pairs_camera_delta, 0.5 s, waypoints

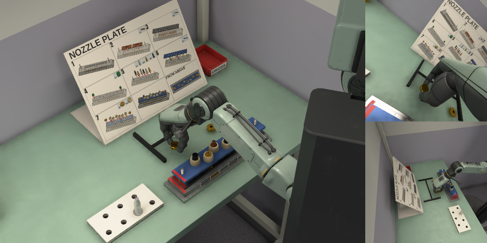R -22 64 1641, 2 72 69, -66 -51 55, 11, tips 19 35 148, 21 76 150, 9 54 76, -14 51 67. Base. Camera 1235, -2 -71 -70

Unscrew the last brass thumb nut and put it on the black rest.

position x=+0 y=+16 z=+16 rotation rx=+0.3 ry=-0.1 rz=+0.2 grip=-1 thumb thumb_x=+0 thumb_y=-1 thumb_z=+0 index index_x=+0 index_y=+1 index_z=+0 middle middle_x=+0 middle_y=+0 middle_z=+0 ring ring_x=+0 ring_y=+0 ring_z=+0 | base forward=+0 left=+0 turn_left=+0.0
